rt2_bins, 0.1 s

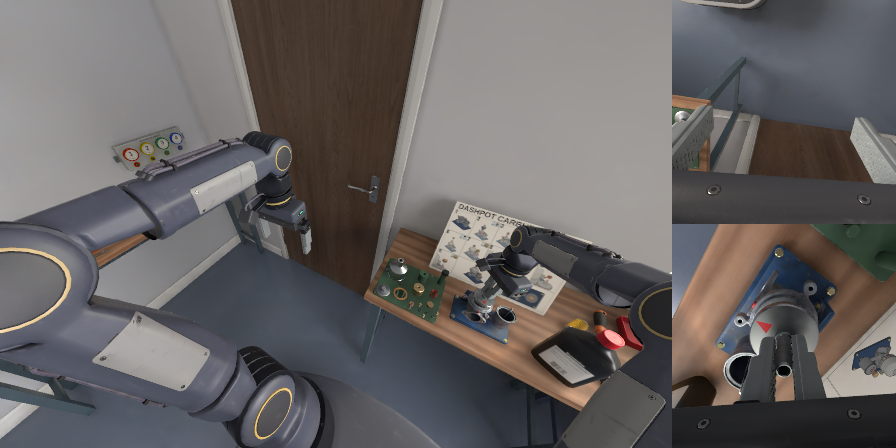R 564 -217 136, 0 0 -100, 81 58 0, 12. L 331 314 338, 0 0 -100, 0 100 0, 110. Base. Camera 47 37 741, 66 32 -68, 44 -90 0

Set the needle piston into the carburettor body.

0 128 128 126 128 128 128 235 128 128 128 128 128 128 0 128 128 128
